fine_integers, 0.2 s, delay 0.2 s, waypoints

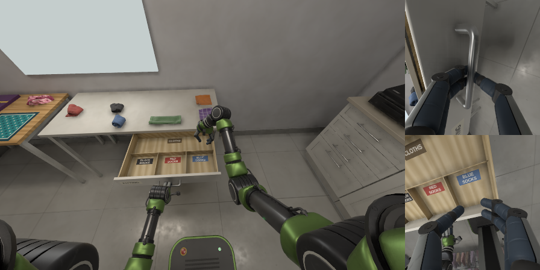R 642 -38 942, 1 5 -100, -20 -98 -5, 30, tips 0 -24 146, 12 23 147, -12 23 147. L 471 194 704, 73 1 -68, -68 0 -73, 0, tips 0 0 143, 12 -3 145, -12 -3 144. Base. Head -3 49. Camera 113 -3 1600, 66 -3 -75, -5 -100 0
64187,-3790,94187,-30763,3041,-87,2990,0,-2391,14596,1151,2291,14650,-1152,2329,14654,47051,19354,70395,-17373,17270,-7548,0,0,30,14300,1152,-322,14458,-1151,-312,14432,0,0,0,-494,8492

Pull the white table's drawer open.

64214,-3794,94143,-30853,3123,-88,3006,0,-2383,14600,1151,2344,14646,-1152,2365,14633,46820,19404,70580,-17416,17310,-7498,0,0,-1916,13037,1151,1041,13660,-1151,1034,13719,-45,3,0,-513,8511
